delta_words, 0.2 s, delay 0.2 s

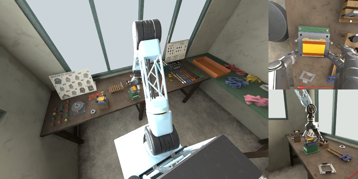R 29 810 721, 0 100 2, -38 -2 92, 90, tips 0 -59 176, 30 96 176, 0 54 178, -30 102 174. Camera 925, 0 76 65, 100 0 0

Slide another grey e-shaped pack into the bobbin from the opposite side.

R down 2 tipaway 0 open 2t500499500i500500500m500501500r500501500
